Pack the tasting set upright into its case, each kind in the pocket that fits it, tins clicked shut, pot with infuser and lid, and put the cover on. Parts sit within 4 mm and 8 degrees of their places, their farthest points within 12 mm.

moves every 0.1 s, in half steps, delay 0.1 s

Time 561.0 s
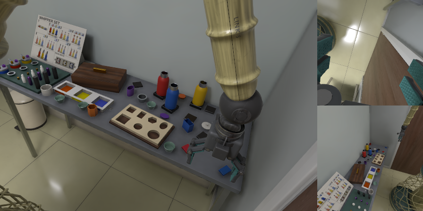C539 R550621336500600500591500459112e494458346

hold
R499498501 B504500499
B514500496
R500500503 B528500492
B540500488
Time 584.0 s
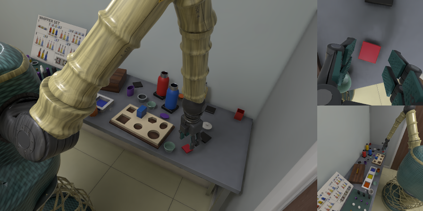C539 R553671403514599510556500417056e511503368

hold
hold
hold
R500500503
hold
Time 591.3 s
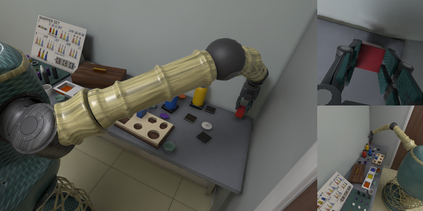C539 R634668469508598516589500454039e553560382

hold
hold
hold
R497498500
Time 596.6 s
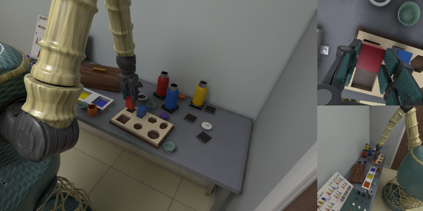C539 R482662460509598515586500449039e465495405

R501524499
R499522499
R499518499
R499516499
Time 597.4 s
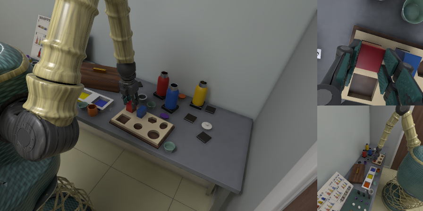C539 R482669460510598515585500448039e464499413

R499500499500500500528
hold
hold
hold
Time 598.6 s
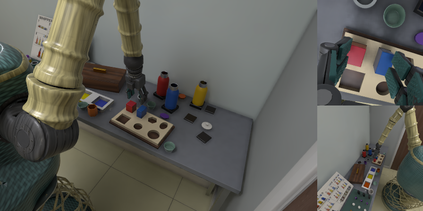C539 R495658459508599512587499450067e482495394

R603504492487492505500
R597528493487492505500
R588542494490492505500
R576550495492494503500
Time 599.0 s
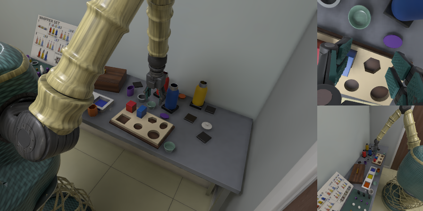C539 R516660457502600504590500457067e505505388

R559550495493496502500
R534540499
R514528500e516520515
R504512501
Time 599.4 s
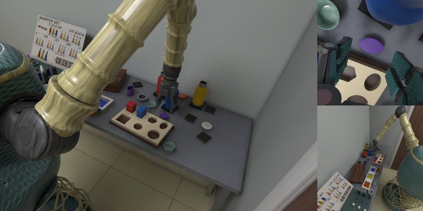C539 R528670457500600500591500459067e514513391

R500502500
hold
hold
hold
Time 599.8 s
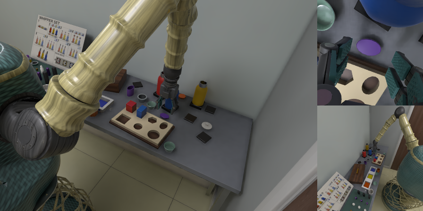C539 R528671457500600500591500459067e514513392

R500500500
R500504500
R499514501
R497526503
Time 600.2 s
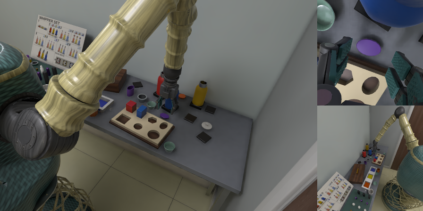C539 R528672457500600500591500459067e514514393

R497540503
R497542503
R499534501
R497524500
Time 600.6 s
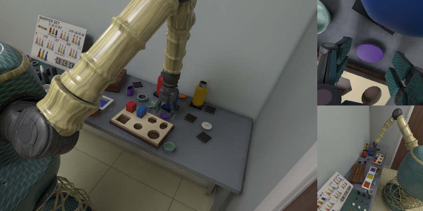C539 R528680457500600500591500459067e515518400

R499520499
R500514500
hold
hold
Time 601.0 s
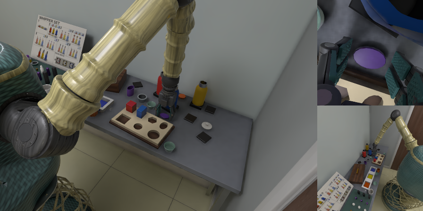C539 R528684457500600500591500459067e515520402

hold
hold
R497500500500500500472
hold
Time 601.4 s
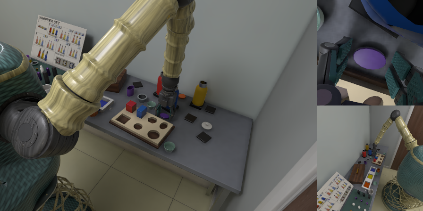C539 R528684457500600500591500459067e515520402

hold
hold
R500498500
R500488500
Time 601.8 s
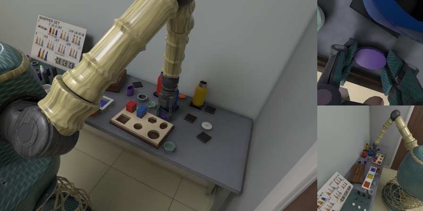C539 R527684457500600500591500459050e515520402

R499474501
R493452502
R485434505
R468428514500492500500e479462458
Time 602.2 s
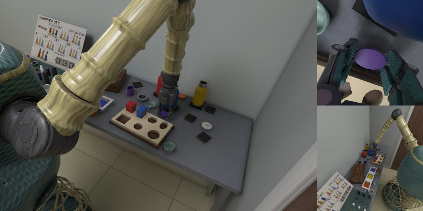C539 R527676457500600500591500459050e512514396

R451432520500484500500e478466465
R450452521499476501500
R453472521497468500500
R455486521500466500500
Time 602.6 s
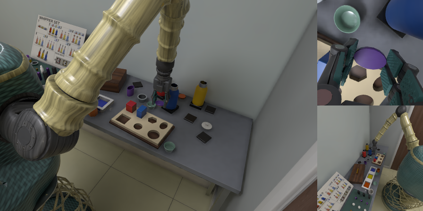C539 R517664462500600500596500472050e508509392

R455492518500466500500
R455494518500464500500
R457494523500464500500
R458496524500466500500
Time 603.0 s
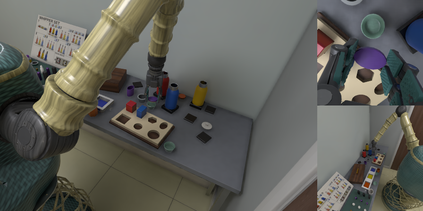C539 R507662466501600500600499500050e507509393

R458496527501466501500e510512507
R460496528501466501500e514514508
R463494528500464500500e510514512
R464494532500464500500e508514515
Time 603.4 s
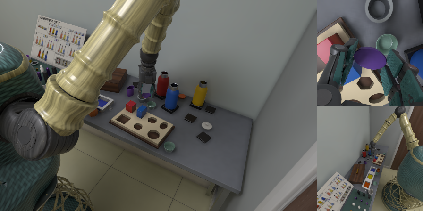C539 R498661472500600500596500526050e509511396

R464496535500466500500e509516517
R467496535500466500500
R470494538500466500500
R472494539500466500500
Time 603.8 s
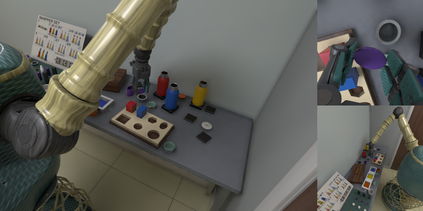C539 R491660479500600499586500552050e510515400

R474496539503466500500
R476496540503464500500
R477496542500464500500
R477496545500466500500
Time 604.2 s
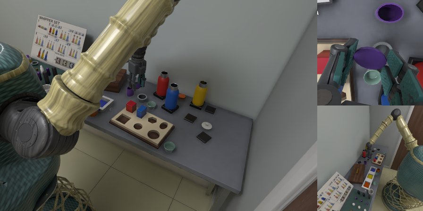C539 R485659488500600500568500573050e512519405

R476498546500468500500e511528527
R473502549500472500500e504530534
R473506549500478500500e494526538
R479512540501486499500e493520534
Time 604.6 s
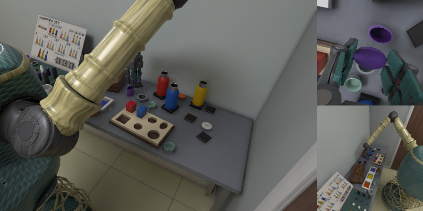C539 R480659499500600499550501587050e512526413

R488514524e495514523
R495508509e496506510
Re499500501
hold
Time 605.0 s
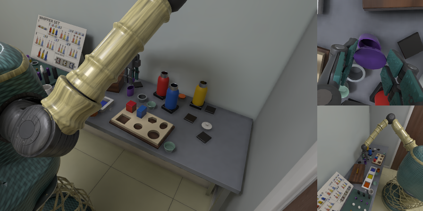C539 R477662504500600500546500589050e511528416

hold
R497508500500504500500
R497516500500508500500
R496524499500512500500
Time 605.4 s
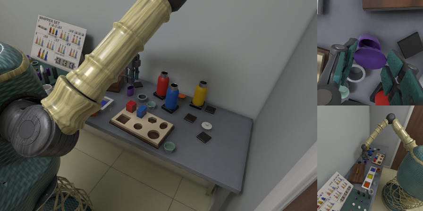C539 R477663503500600500548500588050e510528417

R496530499500518500500
R499532499500516500500
R499530499500510500500
R499524499500506500500
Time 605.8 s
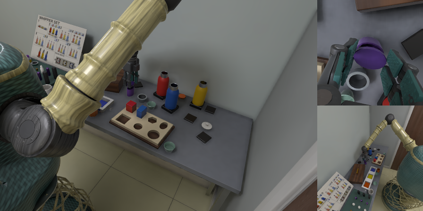C539 R477669503501600500557500582050e508529422

R500520500
R500518500
R499518501
R499520501
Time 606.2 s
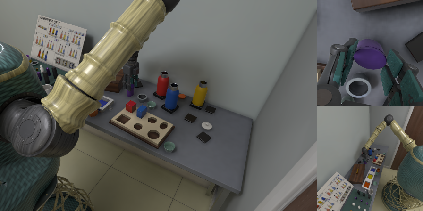C539 R477673503501600500559500581050e507530424

R500526500
R500526500
hold
hold
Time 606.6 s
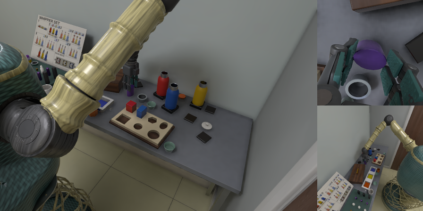C539 R476674503500600500559499581050e507531424

R500516500
R500508500
R500492500
R500478500
R499470499
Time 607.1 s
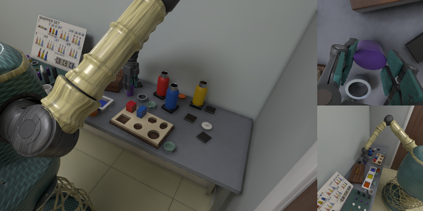C539 R477673503500600500559500581050e507530423

R499476499
hold
R500498500
hold
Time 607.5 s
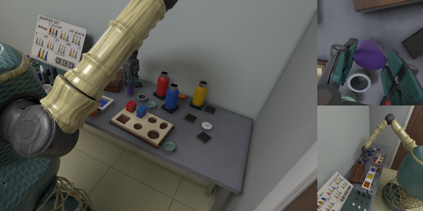C539 R477669503501600500559500581050e507528421

hold
hold
hold
R503488497e511500488
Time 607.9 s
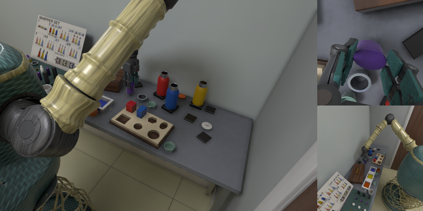C539 R476669503501600500559500581050e507528421

R507474490e516492477
R519462474e520480458
R530454457e524472440
R542452438499498501500e533468421
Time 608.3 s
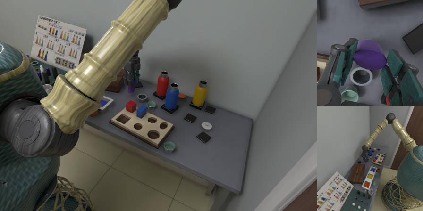C539 R480663499501600500559500581050e511524412

R553454426e538470410
R560458419500496500500e542474402
R560464416e539480400
R560472416499496499500e538486401
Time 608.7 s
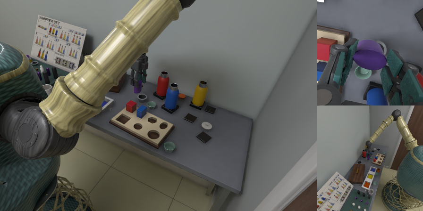C539 R491653483500600501557499582050e520518390

R561480415e536494403
R562486413497498500500
R564496412497496500500
R564504412499496499500
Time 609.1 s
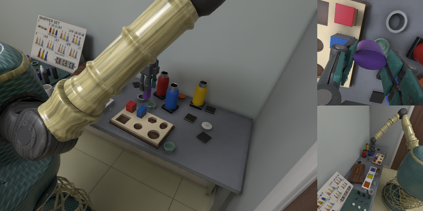C539 R505649464499600500555500583050e529518368

R561512415499496499500e531516408
R561522415e531524411
R560530416499498499500e526524420
R553536426e522524436
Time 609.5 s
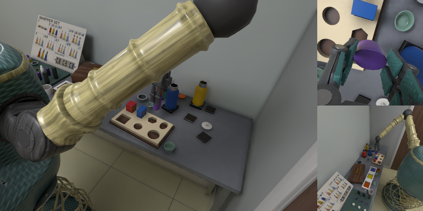C539 R519652445499600501553500585050e535523347

R541540442497498497500e519522460
R526538467
R512530487499500499500
R503516497
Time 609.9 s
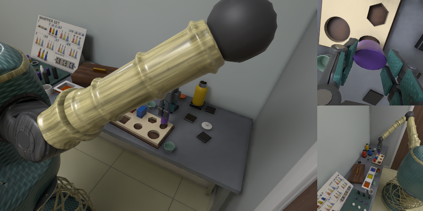C539 R526660434500600500552500585050e539527342

hold
hold
hold
hold
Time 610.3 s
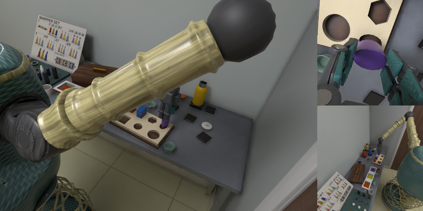C539 R526662434500600500552500585050e539527343

R496508502
R492516503
R492522503501500501500
R494522503
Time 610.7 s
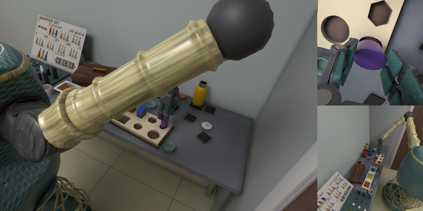C539 R525665434500600500552500585050e539527345

R499522499
R499518499
R497516500
R497514500
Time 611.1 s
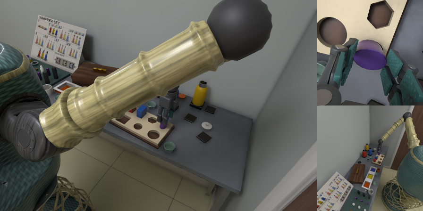C539 R525669434499600501552500585050e540528348

R500508500
hold
hold
hold
R497500500500498500516
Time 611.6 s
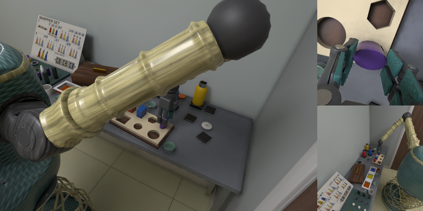C539 R525670434499600500552500585050e540529349

Re506506497
hold
hold
R501492501
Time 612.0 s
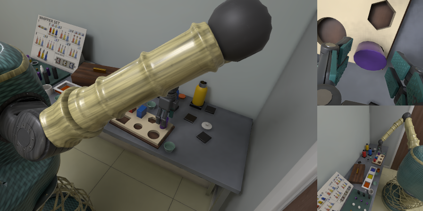C539 R525670434499600500551500586066e541529349

R500478503
R503460511500502500500
R509442522500506500500e488488483
R515432536500514500500e486484489
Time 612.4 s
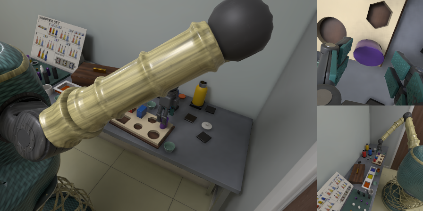C539 R526664436499600501552500585066e539527345

R518432545500526500500e480476506
R519440548500534500500e477472519
R517450546501536499500e477472525
R518456542501536499500
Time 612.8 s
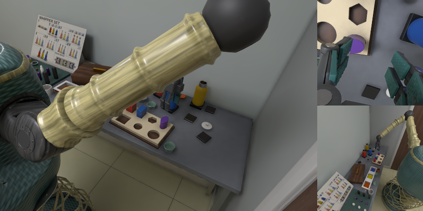C539 R530650446500600501569500572066e534521348

R517458540503538500500
R517462543503538500500
R518464545501536499500
R520468549501538499500
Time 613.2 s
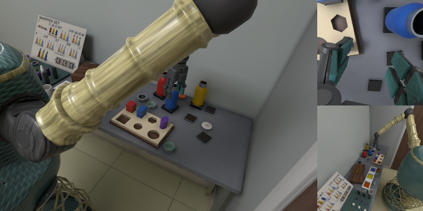C539 R534641455501600502587498550066e529516355

R520470549503538500500e483488536
R521476550503536500500
R523482552503536500500
R523488557503538500500
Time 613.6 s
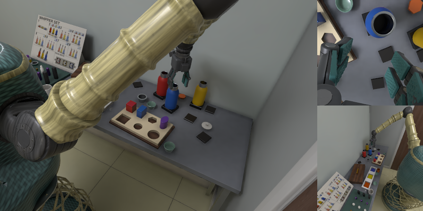C539 R539635466502600503597498523066e525513365

R523494557503538500500
R523502554503536500500
R524508553506536500500
R523516552506538500500e491512557
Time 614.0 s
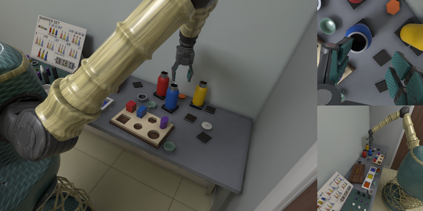C539 R544635479503600504600498494066e521514378

R520522552503538500500e492516558
R519526550503536500500
R520532546503536500500
R518538542506538500500
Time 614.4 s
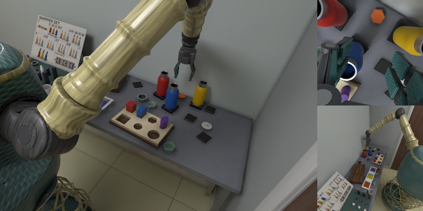C539 R549640491504600505594498465066e519518392

R517542540506536500500
R515556539503534500500
R514576538503530500500
R512588531503522500500
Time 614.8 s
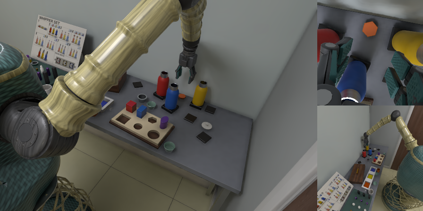C539 R553652500505600506581499441066e517525406

R509588520
R503572508e518542528
R500548503e515528514
R500526500e504514507
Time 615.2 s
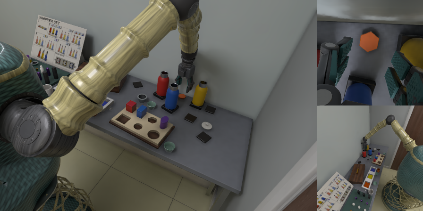C539 R555669503505600506576500435066e520534414

hold
hold
hold
hold
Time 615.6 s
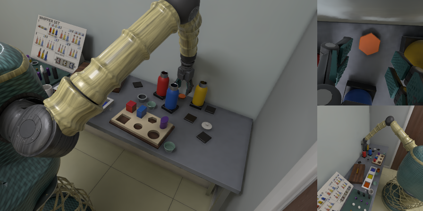C539 R555671503506600506577500436066e520535414

R503508506500498500492
R505516513500494500500
R505530513500488500500
R505540510500484500500
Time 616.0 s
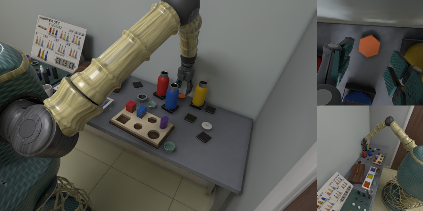C539 R556674505505600506579500438058e522538416

R503540506500486500500
R500534503
R497526500
R499518499
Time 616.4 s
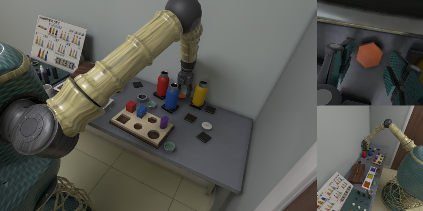C539 R556683506505600507583500445058e524544419

R500508500
R500502500
hold
hold
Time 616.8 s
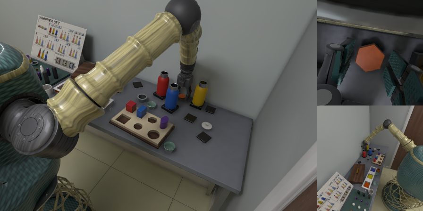C539 R556684506505600507583500444058e524545419

R500500500500498500472
R500500500
hold
hold
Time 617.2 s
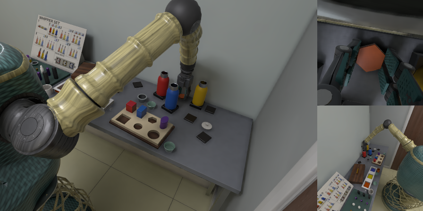C539 R556684506505600507584500445042e524545419

R497498500
R499486499
R500472500
R500450500
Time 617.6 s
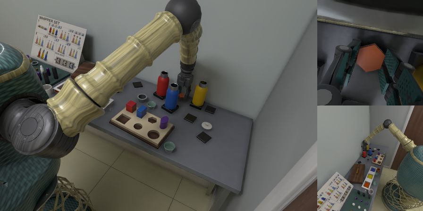C539 R556681506505600507584500445041e524543418

R497428500
R491410497e489450465
R487400493e486444459
R478398491e479440458
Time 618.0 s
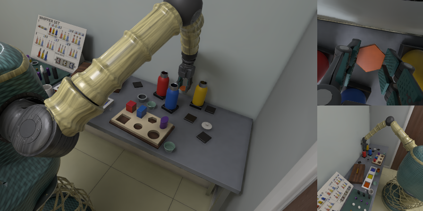C539 R555663506505600507584500445041e521532411

R464404486e473438458
R447414480500494500500
R434424474500486500500
R423440469499478501500
